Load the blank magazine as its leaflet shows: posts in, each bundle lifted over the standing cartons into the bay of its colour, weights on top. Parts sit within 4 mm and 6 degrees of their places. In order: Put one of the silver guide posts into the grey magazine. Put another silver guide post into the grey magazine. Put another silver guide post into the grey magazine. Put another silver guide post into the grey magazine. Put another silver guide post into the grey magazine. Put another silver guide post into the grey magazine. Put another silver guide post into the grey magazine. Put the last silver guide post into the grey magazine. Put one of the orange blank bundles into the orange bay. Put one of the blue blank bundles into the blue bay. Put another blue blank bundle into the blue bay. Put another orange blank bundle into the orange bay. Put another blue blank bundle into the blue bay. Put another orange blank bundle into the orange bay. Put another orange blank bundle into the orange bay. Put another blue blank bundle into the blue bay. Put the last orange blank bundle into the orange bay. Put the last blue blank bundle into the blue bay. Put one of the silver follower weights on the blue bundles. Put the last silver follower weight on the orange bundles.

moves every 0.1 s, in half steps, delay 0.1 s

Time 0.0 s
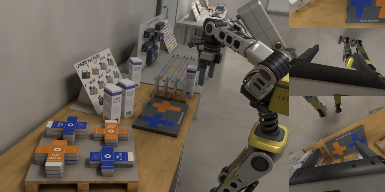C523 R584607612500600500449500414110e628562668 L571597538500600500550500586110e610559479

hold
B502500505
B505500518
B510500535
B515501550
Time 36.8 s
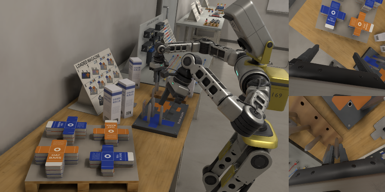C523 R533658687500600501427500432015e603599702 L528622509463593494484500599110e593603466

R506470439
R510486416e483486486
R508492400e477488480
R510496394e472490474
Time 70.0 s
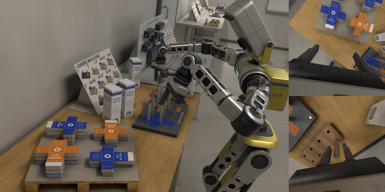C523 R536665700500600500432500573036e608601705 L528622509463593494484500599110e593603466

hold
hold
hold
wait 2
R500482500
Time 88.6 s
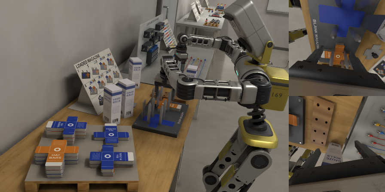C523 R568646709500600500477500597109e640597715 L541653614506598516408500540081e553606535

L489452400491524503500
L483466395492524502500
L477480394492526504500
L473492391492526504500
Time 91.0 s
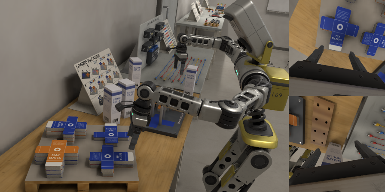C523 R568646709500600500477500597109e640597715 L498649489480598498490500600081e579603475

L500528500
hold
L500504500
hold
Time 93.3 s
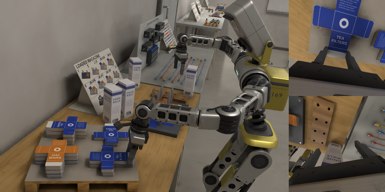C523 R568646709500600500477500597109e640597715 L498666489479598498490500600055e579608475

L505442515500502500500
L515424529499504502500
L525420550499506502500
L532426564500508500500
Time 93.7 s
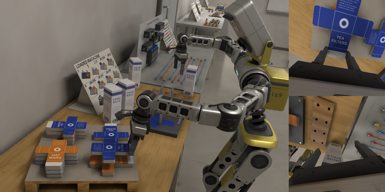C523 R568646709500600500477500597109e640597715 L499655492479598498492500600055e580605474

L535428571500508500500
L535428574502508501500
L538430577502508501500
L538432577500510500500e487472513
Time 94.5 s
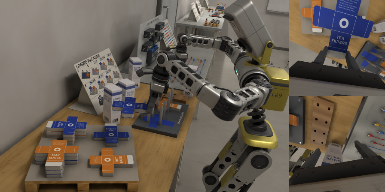C523 R568646709500600500477500597109e640598715 L516625524479598500504500600055e577596477

L547486596502510501500
L549496597502510501500
L547508596500510500500
L547516596500512500500
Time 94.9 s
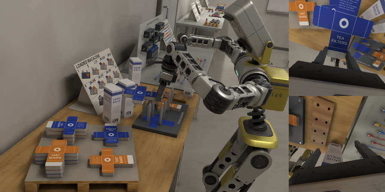C523 R568646709500600500477500597109e640598715 L526622545479598502512500599055e570593485

L547524596502512501500
L547528593502510501500e468496553
L545532592500510500500e467496562
L543534591500510500500e467502565
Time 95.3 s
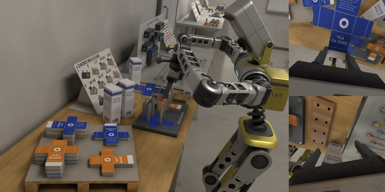C523 R568646709500600500477500597109e640598715 L536627565479598503520501598055e563593496

L544538589502510501500
L542538582502508501500
L534544565501508498500
L523548546
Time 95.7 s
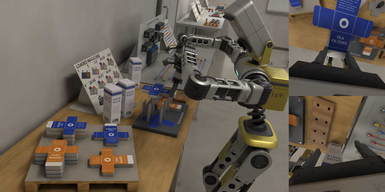C523 R568646709500600500477500597109e640598715 L546635585480598505526501596055e556594511

L512546522502502501500
L506538509
L502530501
L499522502
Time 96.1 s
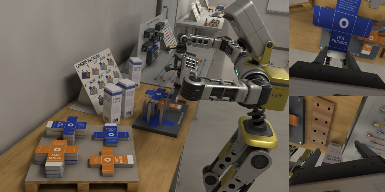C523 R568646709500600500477500597109e640598715 L550645591480598506529500596055e554599516

L498512499
hold
hold
hold
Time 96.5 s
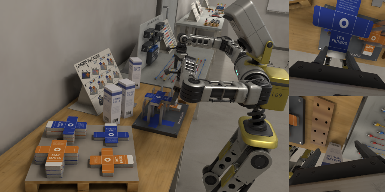C523 R568646709500600500477500597109e640598715 L549648591480598506529500596055e554600516

L500510500
L500522500
L500532500
L500538500
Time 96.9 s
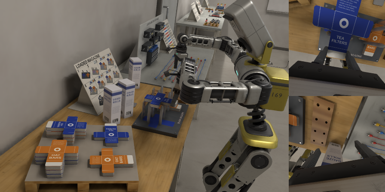C523 R568646709500600500477500597109e640598715 L549651591480598506529500596055e554602516

L500550500
L500560500
L500566500
L500564500
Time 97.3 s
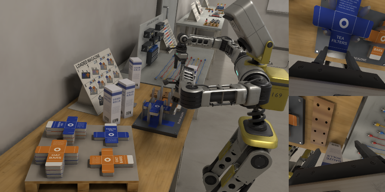C523 R568646709500600500477500597109e640598715 L549663591480598506529500596055e554607516

L500560500
L500554500
L500540500
L500526500
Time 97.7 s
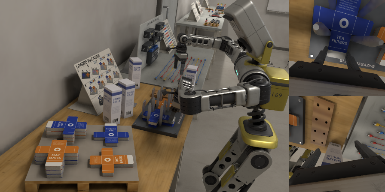C523 R568646709500600500477500597109e640598715 L549676591481598506529500596055e555614516

L500512500
hold
hold
L500500500500500500511
hold
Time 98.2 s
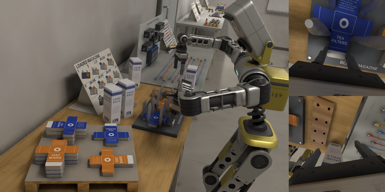C523 R568646709500600500477500597109e640598715 L549678591480598506529500596055e555616516

hold
hold
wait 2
L500484500
L500466500
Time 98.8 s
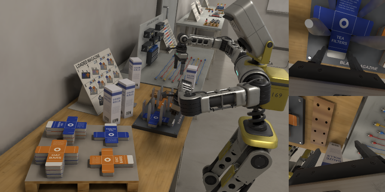C523 R568646709500600500477500597109e640598715 L549679591480598506529500596066e555616516

L499448497500496500500
L496440495498490499505
L492446490498482499500
L489456488499474497500
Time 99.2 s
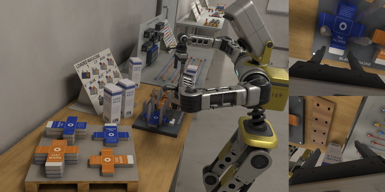C523 R568646709500600500477500597109e640598715 L549668590480598505526500597071e555611516

L487460484501466496500
L485458483499462494500
L482458483499462494500
L484460485501462496500
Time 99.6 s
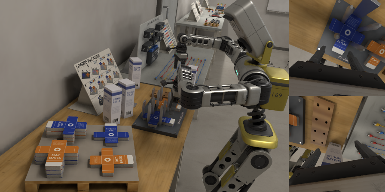C523 R568646709500600500477500597109e640598715 L546659587483598500502500600071e555606515

L483462482501462496500
L484464480499462497500
L483472482501462496500
L483478482502462497500
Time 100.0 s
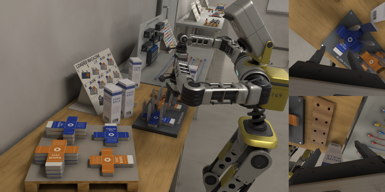C523 R568646709500600500477500597109e640598715 L543650583486599496473500596071e555603514

L480482480502462497500
L481488478502464497500
L480494480502462497500
L480496480502462497500
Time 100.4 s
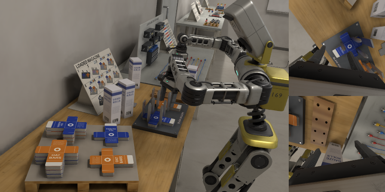C523 R568646709500600500477500597109e640598715 L539646579491599494447500585071e555601512

L480500480502462497500
L478500479502462497500
L478500479504462498500
L480500480504462498500
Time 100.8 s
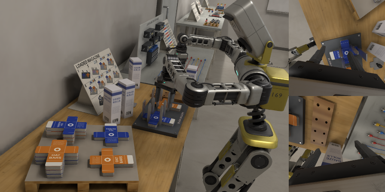C523 R568646709500600500477500597109e640598715 L534646575495600494424500565071e556602509

L480502480504464498500
L478500479504464498500
L478500479504462498500
L478500479504462498500
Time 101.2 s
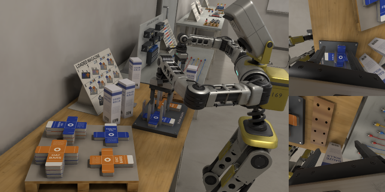C523 R568646709500600500477500597109e640598715 L529646570499600496409500542071e557602506

L477500480504462501500
L479500481504462501500e504496486
L479500481504462501500e504496486
L478500479504462501500e504500486
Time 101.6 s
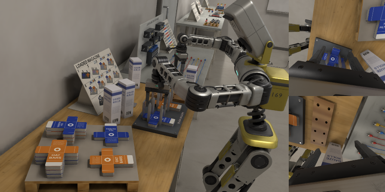C523 R568646709500600500477500597109e640597715 L525646566500600499401500513071e558602503

L477502477504462501500e506502487
L477502480504462501500
L477502480504464501500
L477502480504464501500
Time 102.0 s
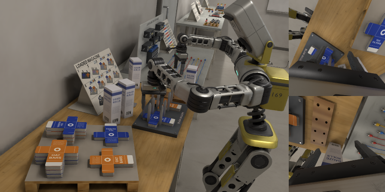C523 R568646709500600500477500597109e640597715 L520646561500600503401500484071e559602500

L477502480503462502500
L475502479503462502500
L475502479503462502500
L478502479503462502500
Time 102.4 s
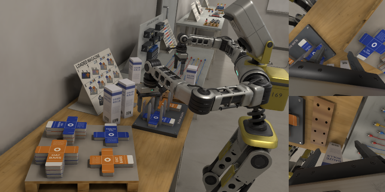C523 R568646709500600500477500597109e640597715 L514647557498600505410500457071e561603498

L478504479505462503500
L475502479504462505500
L475502479502462504500
L475502479502462504500
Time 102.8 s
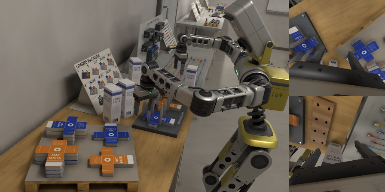C523 R568646709500600500477500597109e640597715 L509647552494600507426500433071e562604496

L475502479502464504500
L477502477502464504500
L477502477502462504500
L477502477502462504500
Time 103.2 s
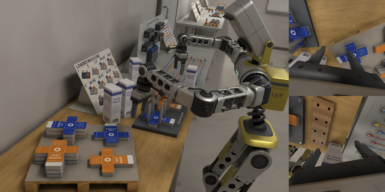C523 R568646709500600500477500597109e640597715 L504648547489599507448500415071e562604495

L477502477502462504500
L477502477501462506500
L477502477501462506500
L477502477499462504500
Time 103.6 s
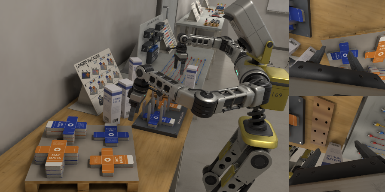C523 R568646709500600500477500597109e640597715 L499648542484599504475500403071e563604495

L478502479499466504500
L479504481499470504500
L484512485501474503500
L489522488501480503500
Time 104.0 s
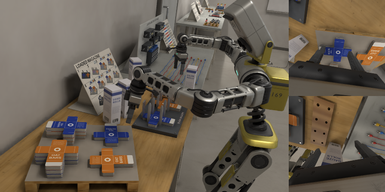C523 R568646709500600500477500597109e640597715 L494649537480598500502500400071e562604495

L493534493499488502500
L496542495499494502500
L498538499500498500500
L500528500
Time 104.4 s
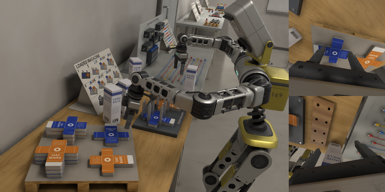C523 R568646709500600500477500597109e640597715 L492655536479598498512500401071e562607496

L499514502
hold
hold
hold
L500512500
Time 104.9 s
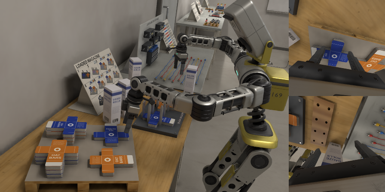C523 R568646709500600500477500597109e640597715 L492659536480598498512500401071e562609496

L500526500
L498540499
L498544499
L500538500500498500500
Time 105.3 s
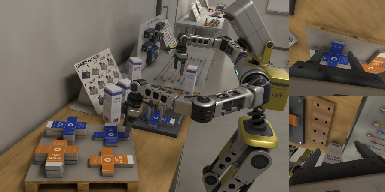C523 R568646709500600500477500597109e640597715 L491664536480598498512500401071e562611496

L500526500
L500514500
hold
hold
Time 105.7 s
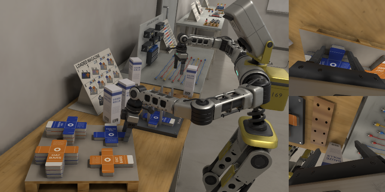C523 R568646709500600500477500597109e640597715 L491670536480598497513500401071e562613497

L500498500500500500460
hold
hold
hold
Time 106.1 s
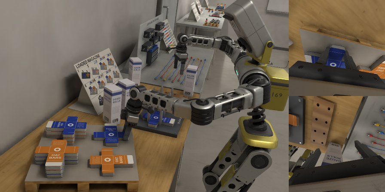C523 R568646709500600500477500597109e640597715 L491670536480598497513500401044e562613497

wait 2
L500484500
L500464500500502500500
L500436500499508502500
L502414501499516502500e501460491
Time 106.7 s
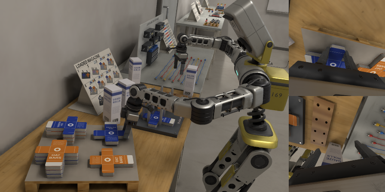C523 R568646709500600500477500597109e640597715 L491667536480598498513500401044e562612496

L499404502502526501500e500454493
L501406503500532500500
L502410504500536500500
L503414509500538500500
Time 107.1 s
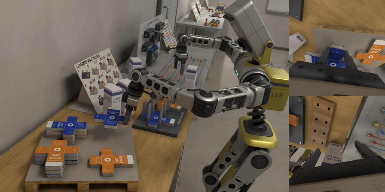C523 R568647709500600500477500597109e640598715 L492648536479598501495500400044e562603495

L507426512500538500500
L511440517500538500500
L513454523502536501500
L517466528502536501500
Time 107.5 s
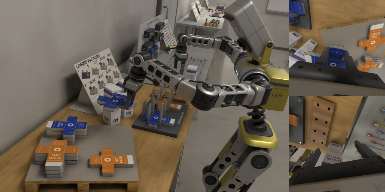C523 R568646709500600500477500597109e640598715 L493631538481598507466500406044e562597496

L523478534500538500500
L526488536499538502500
L529496540500538500500
L530498541500538500500
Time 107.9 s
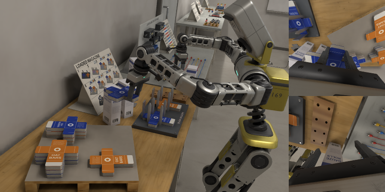C523 R568646709500600500477500597109e640598715 L498626545483598512441500419044e561595497

L530500541500538500500
L529500540502536501500
L529500540503536499500
L530500541500538500500
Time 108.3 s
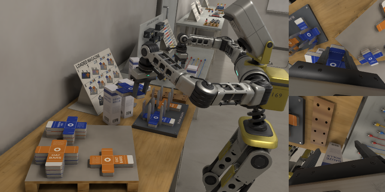C523 R568646709500600500477500597109e640598715 L505626554487598516420500440044e561596498

L530504541500538500500
L530506541501538498500
L529510540501538498500
L529514540502536501500
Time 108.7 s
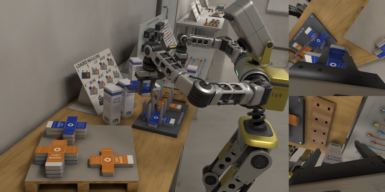C523 R568646709500600500477500597109e640598715 L511627563493598519406500465044e559597501

L530516539502536501500
L528518538502538501500
L528522538501538498500
L530522539501536498500
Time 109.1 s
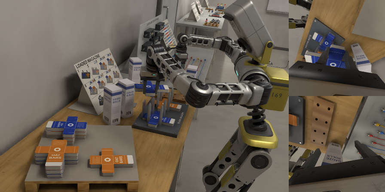C523 R568646709500600500477500597109e640598715 L517631572498598521400500493044e558599504

L527520535500534500500
L524522533500532500500
L520530525500526500500
L516538520503518499500
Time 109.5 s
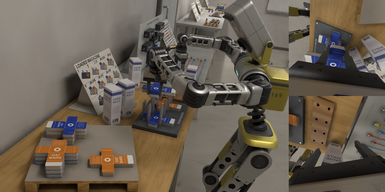C523 R568646709500600500477500597109e640598715 L523636580504598520402500520044e556601509

L510540511503510499500
L504538505500506500500
L499532502
L500524500
